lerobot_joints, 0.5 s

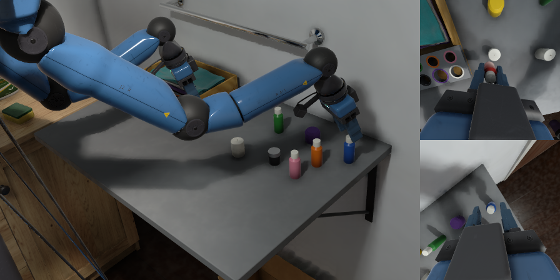R joints 29 38 66 0 -81 0, 652 -529 97, 33 -18 -93, -48 -88 0, 45. L joints -32 28 87 -1 -100 2, 557 -86 112, 23 -13 -97, -50 -87 0, 26. Torso joints 687. Base. Camera -323 -1035 846, 57 59 -57, 65 -75 -12
{"right_j1.pos": 28.6, "right_j2.pos": 37.7, "right_j3.pos": 65.7, "right_j4.pos": -0.2, "right_j5.pos": -81.5, "right_j6.pos": 0.2, "right_grip.pos": 48, "left_j1.pos": -32.5, "left_j2.pos": 27.9, "left_j3.pos": 87.0, "left_j4.pos": -0.5, "left_j5.pos": -99.7, "left_j6.pos": 2.4, "left_grip.pos": 28, "t1.pos": 687.3, "forward.pos": 0.0, "left.pos": 0.0, "turn_left.pos": 0.0}

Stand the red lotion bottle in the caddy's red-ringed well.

{"right_j1.pos": 28.6, "right_j2.pos": 37.7, "right_j3.pos": 65.7, "right_j4.pos": -0.2, "right_j5.pos": -81.4, "right_j6.pos": 0.2, "right_grip.pos": 48, "left_j1.pos": -20.8, "left_j2.pos": 24.0, "left_j3.pos": 93.4, "left_j4.pos": -0.4, "left_j5.pos": -102.3, "left_j6.pos": 1.1, "left_grip.pos": 22, "t1.pos": 687.3, "forward.pos": 0.1, "left.pos": 0.1, "turn_left.pos": 0.0}
